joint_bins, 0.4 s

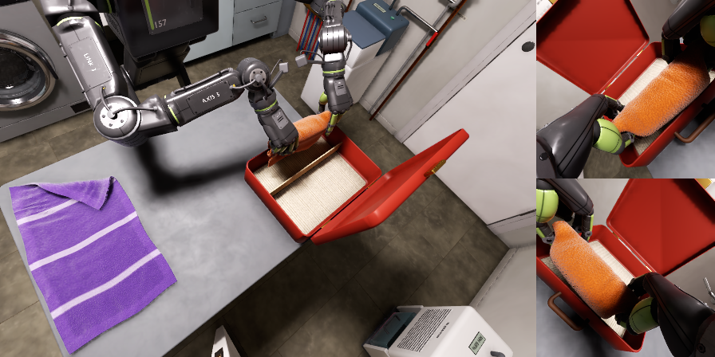R joints 73 11 -72 95 39 -87 62, 526 54 128, 3 1 -100, 97 23 3, 19, tips 16 30 124, 23 72 125, 7 54 128, -10 43 56, -22 42 51. L joints 66 57 -63 110 57 -69 38, 529 233 130, 3 -1 -100, -97 22 -3, 16, tips 19 -36 123, 23 -86 128, 7 -48 126, -10 -43 56, -22 -42 51. Torso joints 430. Base. Camera 765 -305 737, -26 39 -88, 61 77 16

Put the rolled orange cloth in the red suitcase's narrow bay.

120 125 118 104 126 149 122 8 128 129 128 128 127 127 128 128 128 128 128 128 128 128 128 118 117 121 106 121 141 120 1 128 127 128 128 128 128 128 128 128 128 128 128 128 128 128 128 128 128 128
